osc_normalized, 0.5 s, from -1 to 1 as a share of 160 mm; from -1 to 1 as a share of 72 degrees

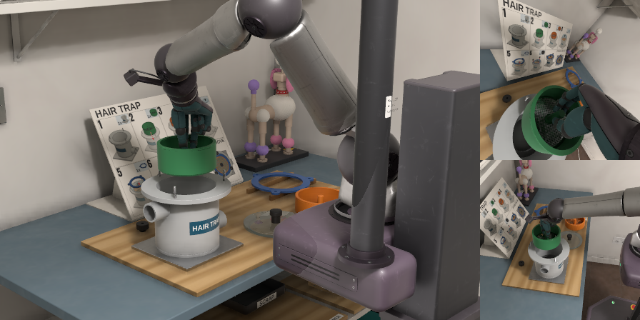R 504 74 242, 0 -1 -100, 57 -82 1, 8, tips 15 36 124, 24 59 125, 6 60 124, -10 43 56, -22 42 51. Base. Camera -712 1014 685, 71 -64 -29, -67 -74 0

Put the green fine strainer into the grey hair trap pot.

[-0.017, 0.037, -0.071, 0.002, 0.005, 0.022, 1.00, 0.000, 0.000, 0.000, 0.000, 0.000, 0.000, 0.000, 0.000, 0.000, 0.000, 0.000, 0.000, 0.000, 0.000, 0.000, 0.000, 0.000, 0.000]
